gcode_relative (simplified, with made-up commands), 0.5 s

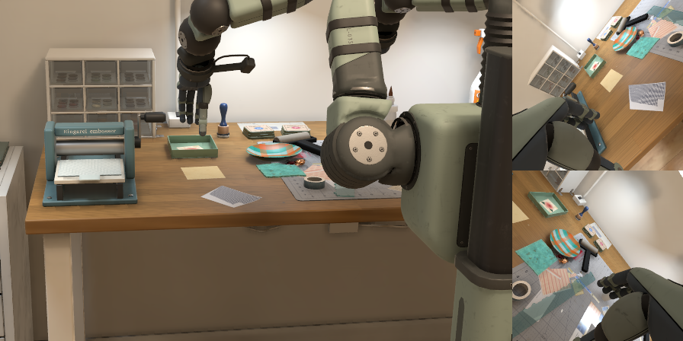R 509 79 223, 0 0 -100, 100 0 0, 81, tips 13 -10 103, 18 89 104, 3 90 105, -11 90 102. L 365 429 187, 0 0 -100, -100 -4 0, 79, tips 13 6 105, 18 -84 106, 3 -88 105, -10 -87 102. Camera -1148 596 546, 94 -17 -28, -17 -98 2

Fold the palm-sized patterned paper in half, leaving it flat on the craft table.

T1 G91 G1 X0.4 Y0.1 Z-0.6
T2 G91 G1 X45.9 Y-27.5 Z-46.5 A0.1 B-0.1 C14.5 S70.8
T2 M100 (thumb) 0.0 -3.7 0.3
T2 M100 (index) -0.2 2.7 -0.3
T2 M100 (middle) 0.0 3.1 0.0
T2 M100 (ring) 0.1 3.5 0.1
